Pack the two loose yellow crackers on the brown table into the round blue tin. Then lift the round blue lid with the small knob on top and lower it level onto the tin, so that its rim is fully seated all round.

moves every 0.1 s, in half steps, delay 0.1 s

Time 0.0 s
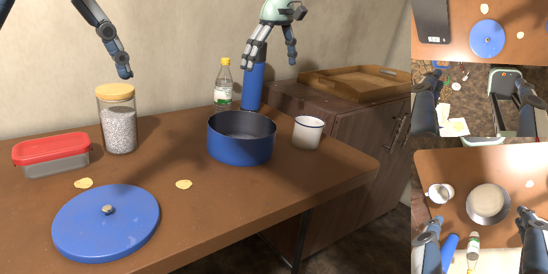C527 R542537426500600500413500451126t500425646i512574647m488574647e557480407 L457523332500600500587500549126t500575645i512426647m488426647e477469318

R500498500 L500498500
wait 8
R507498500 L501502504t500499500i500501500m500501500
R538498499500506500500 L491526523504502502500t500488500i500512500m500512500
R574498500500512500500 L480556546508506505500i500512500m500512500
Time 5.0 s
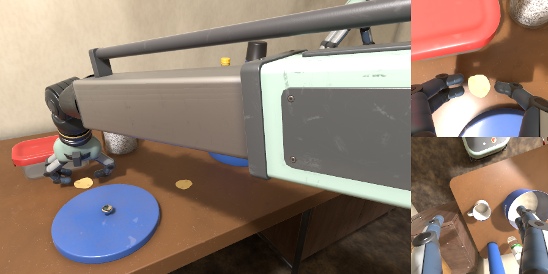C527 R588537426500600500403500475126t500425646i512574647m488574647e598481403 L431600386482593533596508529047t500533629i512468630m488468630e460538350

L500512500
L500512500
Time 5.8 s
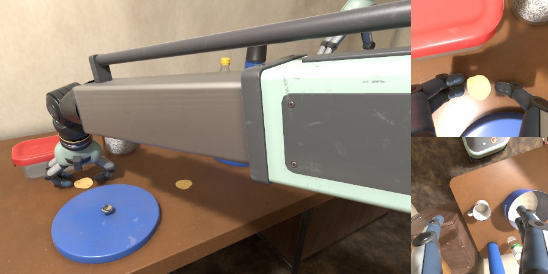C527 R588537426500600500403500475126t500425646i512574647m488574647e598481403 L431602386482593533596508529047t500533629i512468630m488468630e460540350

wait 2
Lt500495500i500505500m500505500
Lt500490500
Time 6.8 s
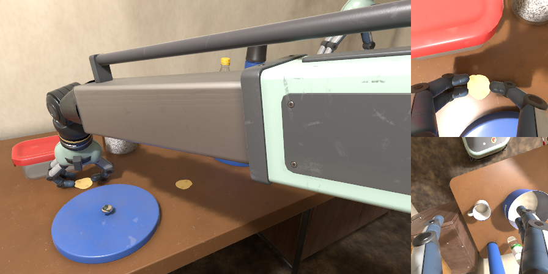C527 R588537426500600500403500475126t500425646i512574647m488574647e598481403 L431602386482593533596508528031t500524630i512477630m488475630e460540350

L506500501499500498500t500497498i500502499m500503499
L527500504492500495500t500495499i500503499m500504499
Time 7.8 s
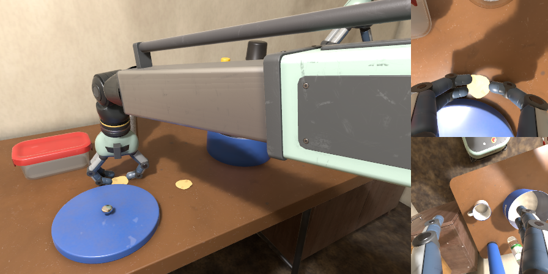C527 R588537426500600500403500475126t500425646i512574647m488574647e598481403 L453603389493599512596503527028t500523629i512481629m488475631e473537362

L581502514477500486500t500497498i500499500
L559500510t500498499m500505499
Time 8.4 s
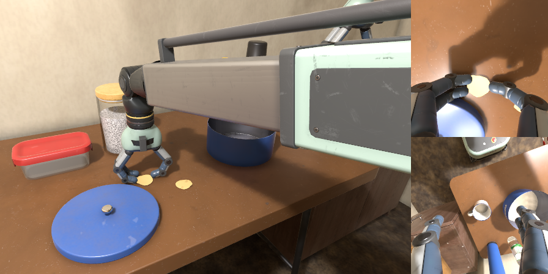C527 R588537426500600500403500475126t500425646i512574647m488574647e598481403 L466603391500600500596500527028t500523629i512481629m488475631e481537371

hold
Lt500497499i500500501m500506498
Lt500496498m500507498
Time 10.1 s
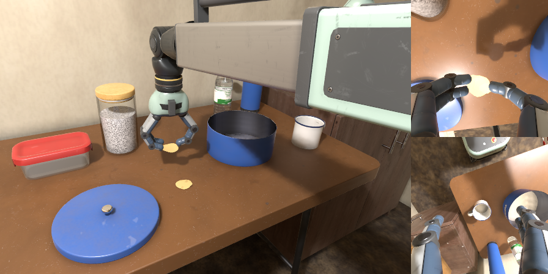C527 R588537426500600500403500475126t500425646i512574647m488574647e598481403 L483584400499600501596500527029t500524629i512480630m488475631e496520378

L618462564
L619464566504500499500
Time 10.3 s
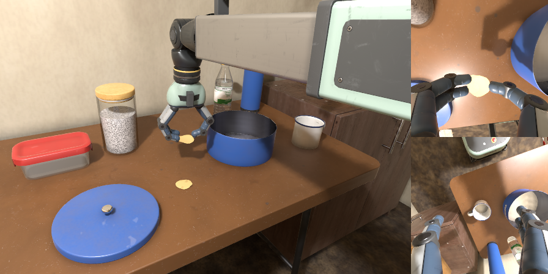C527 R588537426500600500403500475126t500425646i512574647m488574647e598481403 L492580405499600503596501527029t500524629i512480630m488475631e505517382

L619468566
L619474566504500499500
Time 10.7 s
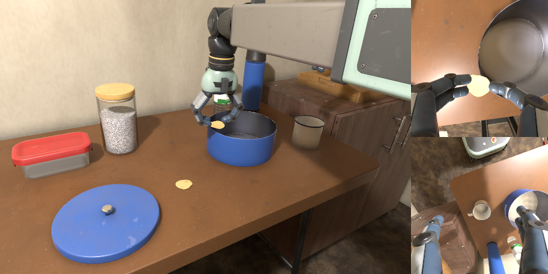C527 R588537426500600500403500475126t500425646i512574647m488574647e598481403 L511575416498600505596500527029t500524629i512480630m488475631e521513390

L592502550
L570514538503500501500
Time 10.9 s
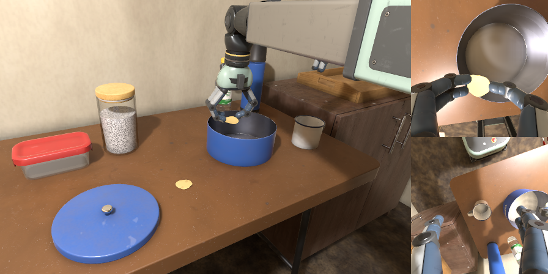C527 R588537426500600500403500475126t500425646i512574647m488574647e598481403 L521574421498600505596500527029t500524629i512480630m488475631e529512394

L540514522
hold
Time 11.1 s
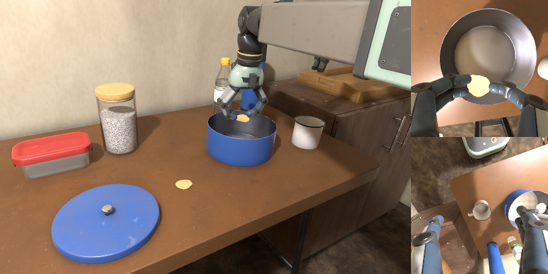C527 R588537426500600500403500475126t500425646i512574647m488574647e598481403 L526575424498600506596500527029t500524629i512480630m488475631e535513397

L507502503
hold
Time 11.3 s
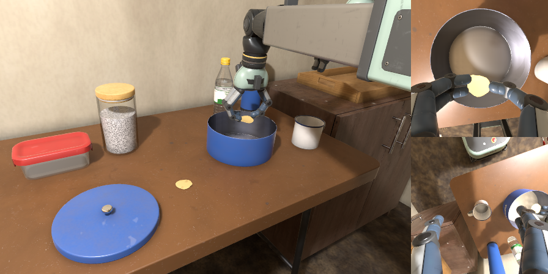C527 R588537426500600500403500475126t500425646i512574647m488574647e598481403 L530576426498600506596500527029t500524629i512480630m488475631e537514398

hold
hold
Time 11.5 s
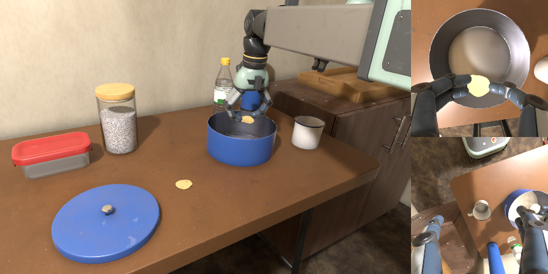C527 R588537426500600500403500475126t500425646i512574647m488574647e598481403 L530576426498600507596500527029t500524629i512480630m488475631e537514398

L500538500
L502578499
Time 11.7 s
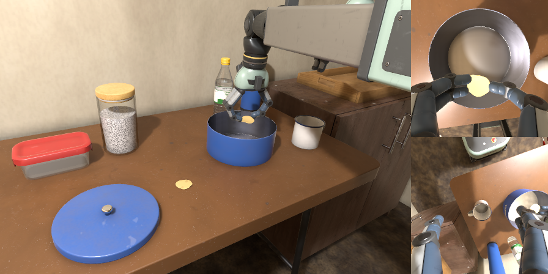C527 R588537426500600500403500475126t500425646i512574647m488574647e598481403 L530576426498600507596500527029t500524629i512480630m488475631e537514398

L502614499
L502620499
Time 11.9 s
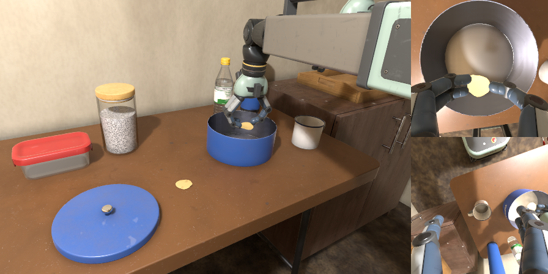C527 R588537426500600500403500475126t500425646i512574647m488574647e598481403 L530583426498600507596500527029t500524629i512480630m488475631e537518398

L500606500
L500582500
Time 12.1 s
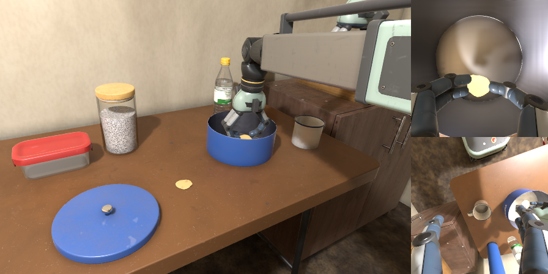C527 R588537426500600500403500475126t500425646i512574647m488574647e598481403 L530594426498600506596500527029t500524629i512480630m488475631e537526398

L500548500
hold
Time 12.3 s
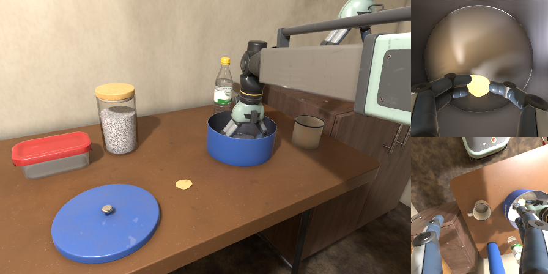C527 R588537426500600500403500475126t500425646i512574647m488574647e598481403 L530599426498600506596500527029t500524629i512480630m488475631e537533399

hold
L501502497
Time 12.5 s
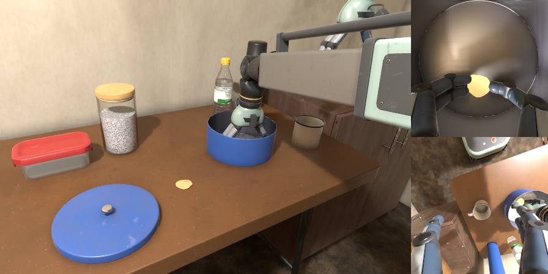C527 R588537426500600500403500475126t500425646i512574647m488574647e598481403 L530602426498600507596500527029t500524630i512480630m488475631e537536399

hold
hold
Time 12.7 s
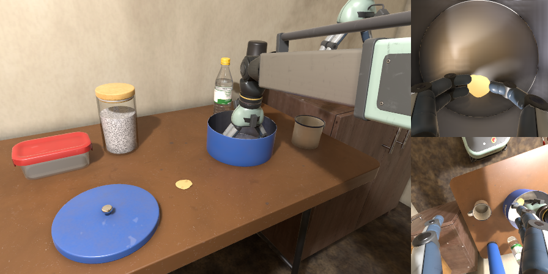C527 R588537426500600500403500475126t500425646i512574647m488574647e598481403 L530602426498600507596500527029t500524630i512480630m488476631e537536399

Lt500499499m500502499
L500500500t500499500m500500501
Lt500502500i500498500m500498500
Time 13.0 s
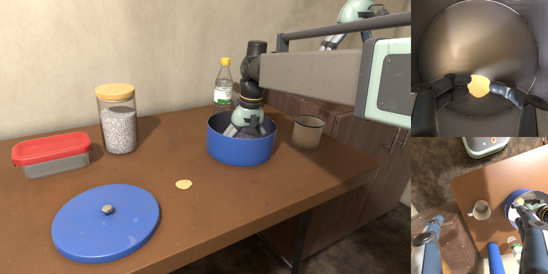C527 R588537426500600500403500475126t500425646i512574647m488574647e598481403 L530602426498600507596500527029t500524630i512480629m488476630e537536398

Lt500504500i500495500m500495500
Lt500510501i500489501m500490502
Lt500508501i500487501m500492501
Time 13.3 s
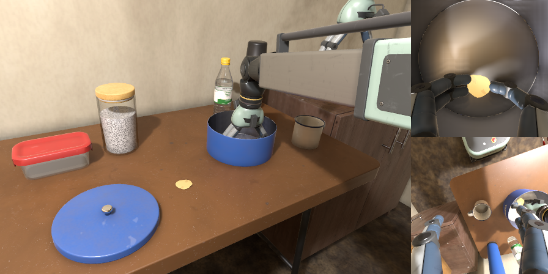C527 R588537426500600500403500475126t500425646i512574647m488574647e598481403 L530602426498600507596500527032t500525630i512479629m488474630e537536398

Lm500495500
Li500496501
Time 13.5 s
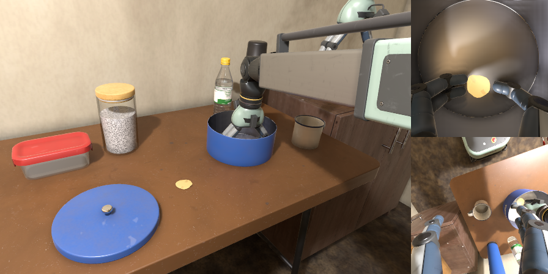C527 R588537426500600500403500475126t500425646i512574647m488574647e598481403 L531602426498600507596500527044t500532630i512471630m488470631e537536399

Lt500500499m500498500
Li500501500
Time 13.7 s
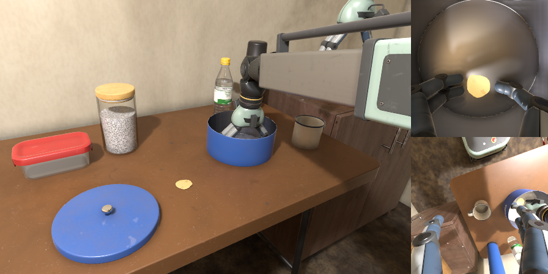C527 R588537426500600500403500475126t500425646i512574647m488574647e598481403 L530602426498600507596500527049t500533630i512467631m488468630e537536399

hold
Li500501500
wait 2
L500462500
L499424498
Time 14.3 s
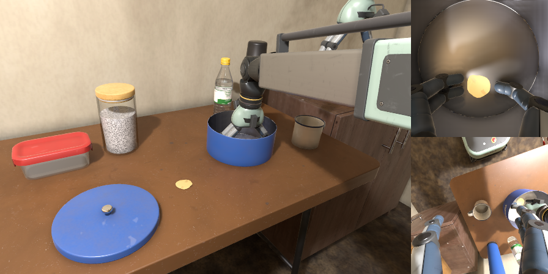C527 R588537426500600500403500475126t500425646i512574647m488574647e598481403 L530602426498600507596500527048t500533630i512468631m488468630e537536398

L498386497m500501500
L492376491
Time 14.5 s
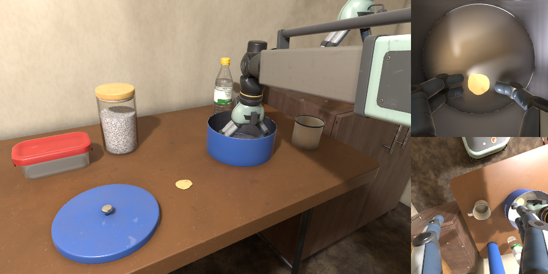C527 R588537426500600500403500475126t500425646i512574647m488574647e598481403 L530598426498600507596500527048t500533630i512468631m488467631e537532398

L470388469
L445410445497498499500
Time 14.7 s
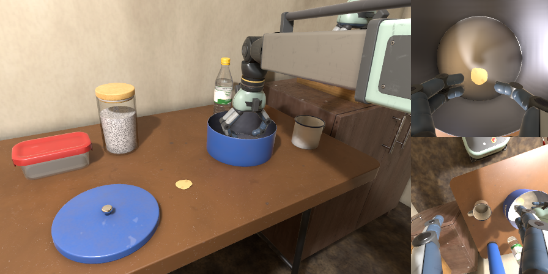C527 R588537426500600500403500475126t500425646i512574647m488574647e598481403 L530588426498600507596500527048t500533630i512468631m488468631e537524398

L424440423496496498500
L412466412494496499500
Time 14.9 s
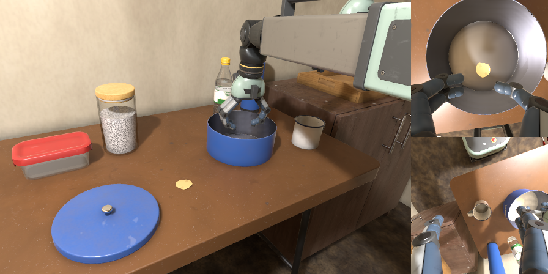C527 R588537426500600500403500475126t500425646i512574647m488574647e598481403 L527580423498600507596500527048t500533629i512468631m488468631e534517394

L407488405494496499500
L406506403494496499500
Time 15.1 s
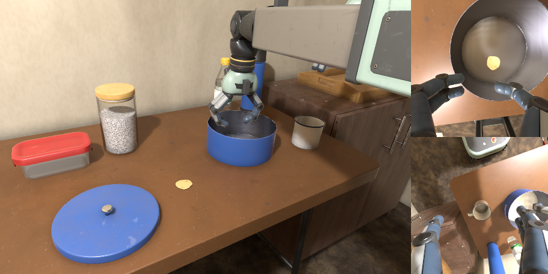C527 R588537426500600500403500475126t500425646i512574647m488574647e598481403 L520576416499600506596500529048t500533629i512468631m488468631e528514389

L406522403494496499500
L408536407494496499500
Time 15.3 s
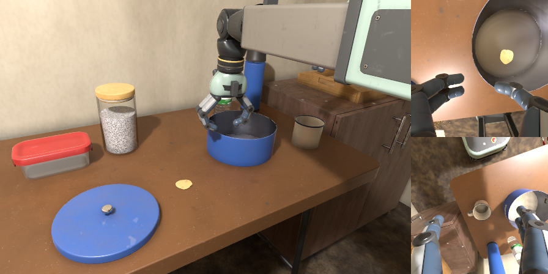C527 R588537426500600500403500475126t500425646i512574647m488574647e598481403 L512576408499600504595500530048t500533629i512468631m488468631e522513382

L414552412494496499500
L421566418496496501500
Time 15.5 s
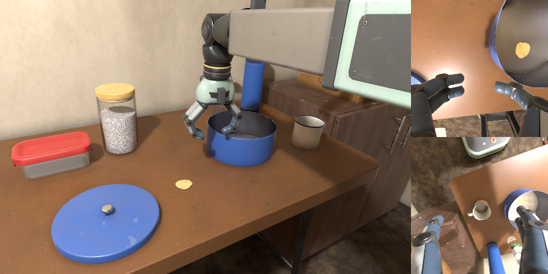C527 R588537426500600500403500475126t500425646i512574647m488574647e598481403 L505579400499600503595500531048t500533629i512468631m488468631e515516376

L434582431497496499500
L446592447497496499500
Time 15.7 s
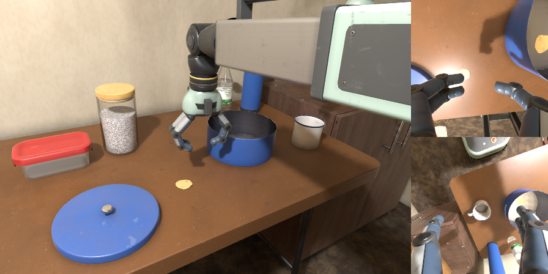C527 R588537426500600500403500475126t500425646i512574647m488574647e598481403 L498584394500600501595500532048t500533629i512468631m488468631e510520371

L465590465
L480578480
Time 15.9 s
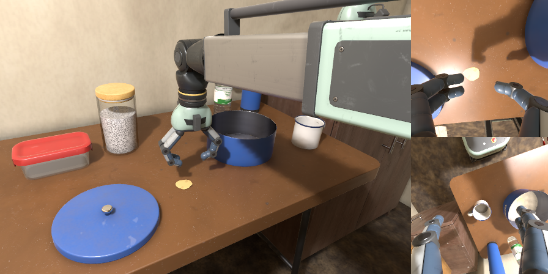C527 R588537426500600500403500475126t500425646i512574647m488574647e598481403 L494589390500600501595500533048t500533629i512468631m488468631e505526367

L491550489
hold
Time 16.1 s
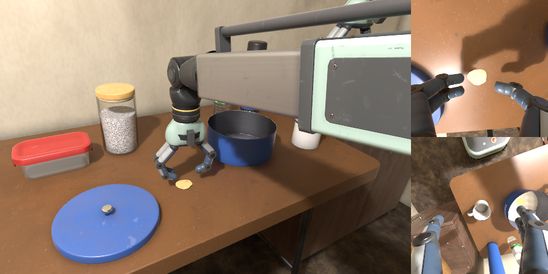C527 R588537426500600500403500475126t500425646i512574647m488574647e598481403 L491598387500600500594499534048t500533629i512468631m488468631e503532366

hold
hold
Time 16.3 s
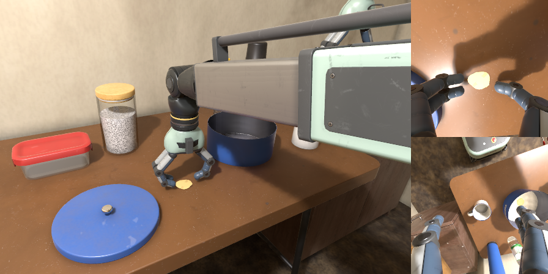C527 R588537426500600500403500475126t500425646i512574647m488574647e598481403 L490601386500600500594500534048t500533629i512468631m488468631e503534365

hold
L501500502
L501506502
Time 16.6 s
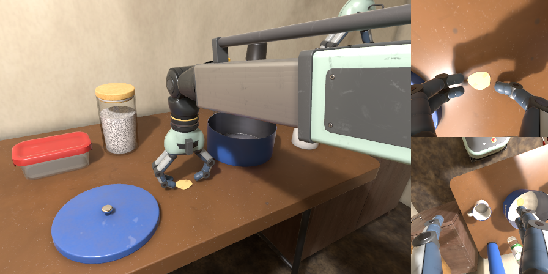C527 R588537426500600500403500475126t500425646i512574647m488574647e598481403 L490601386500600500594500534048t500533629i512468631m488468631e503535365

L500510500
L500512500
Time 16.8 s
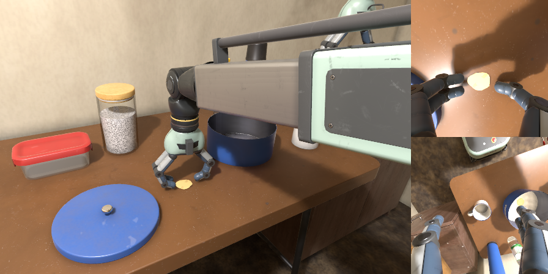C527 R588537426500600500403500475126t500425646i512574647m488574647e598481403 L490602386500600500594500534048t500533629i512468631m488468631e503535365

L500512500
L500514500
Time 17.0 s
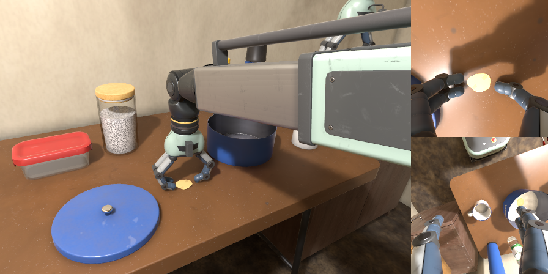C527 R588537426500600500403500475126t500425646i512574647m488574647e598481403 L490603386500600500594500533048t500533629i512468631m488468631e503536365

L500498500
hold
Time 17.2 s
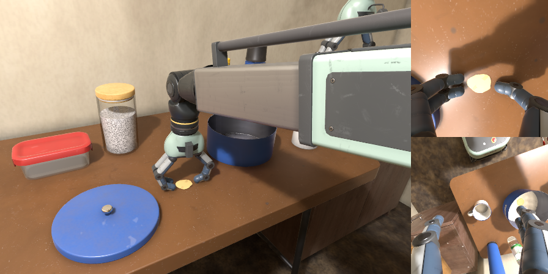C527 R588537426500600500403500475126t500425646i512574647m488574647e598481403 L490603386500600500594500534047t500533629i512468630m488468630e503536365

hold
hold
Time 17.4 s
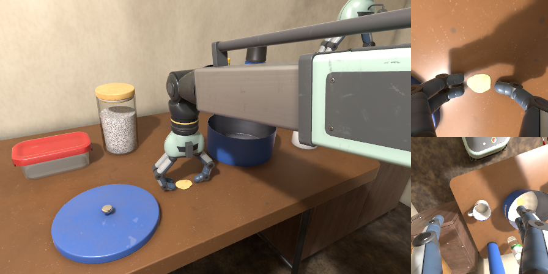C527 R588537426500600500403500475126t500425646i512574647m488574647e598481403 L490603386500600500594500534047t500533629i512468630m488468630e503536365

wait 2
Lt500499500i500502500m500502500
Lt500496500i500505500m500505500
hold
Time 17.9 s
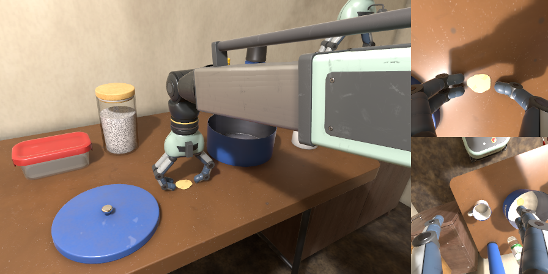C527 R588537426500600500403500475126t500425646i512574647m488574647e598481403 L490603386500600500594500533046t500532629i512469631m488469630e503536365

Lt500493500i500505500m500505500
Li500505500m500505500
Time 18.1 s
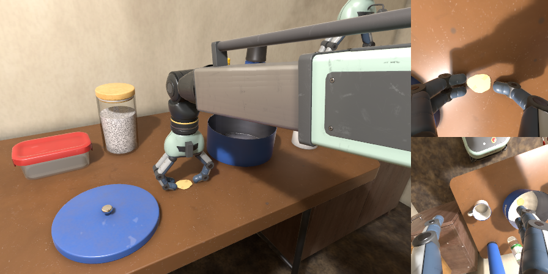C527 R588537426500600500403500475126t500425646i512574647m488574647e598481403 L490603386500600500594500533040t500530629i512472630m488472630e503536365

Li500505500m500505500
Lt500498500i500505500m500505500
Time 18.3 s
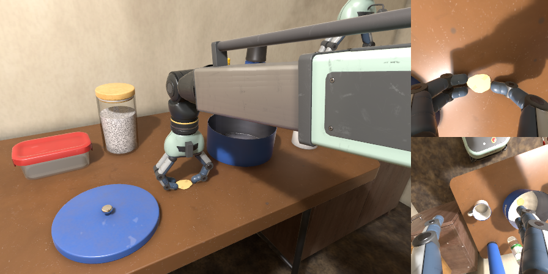C527 R588537426500600500403500475126t500425646i512574647m488574647e598481403 L490603386500600500594500533034t500526629i512475630m488475630e503536365

Lt500498500i500505500m500505500
Lt500502500i500501500m500501500
L500500500t500499499i500501499m500501499
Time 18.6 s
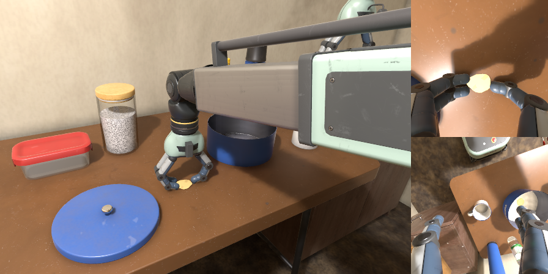C527 R588537426500600500403500475126t500425646i512574647m488574647e598481403 L490603386500600500594500534031t500526630i512477631m488477631e503536365

L500502500t500498498i500501499m500501499
Lt500496498i500503499m500503499
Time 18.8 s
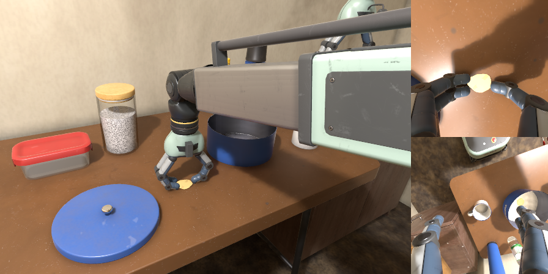C527 R588537426500600500403500475126t500425646i512574647m488574647e598481403 L490603386500600500594500533031t500526630i512478631m488478631e503536365

L502502499t500496499
hold
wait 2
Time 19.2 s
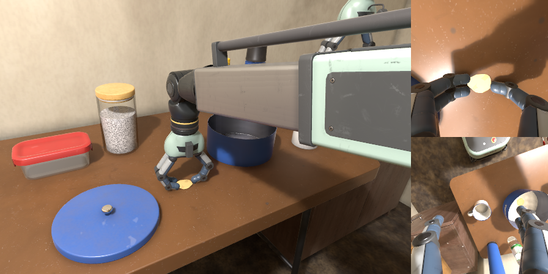C527 R588537426500600500403500475126t500425646i512574647m488574647e598481403 L490603386500600500594500534031t500526629i512478630m488478631e503536365

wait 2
L500480500
L502458503
L509424513501500502500
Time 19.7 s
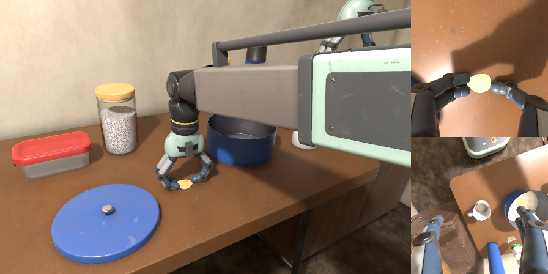C527 R588537426500600500403500475126t500425646i512574647m488574647e598481403 L490603386500600500594500534031t500526630i512478631m488478631e503536365

L519400526504500502500
L535392546507500503500
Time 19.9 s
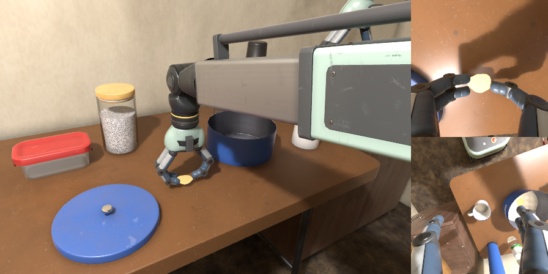C527 R588537426500600500403500475126t500425646i512574647m488574647e598481403 L491598387500600500594500534031t500526630i512478631m488478631e503532366

L550396565510500501500
L563414586513500501500
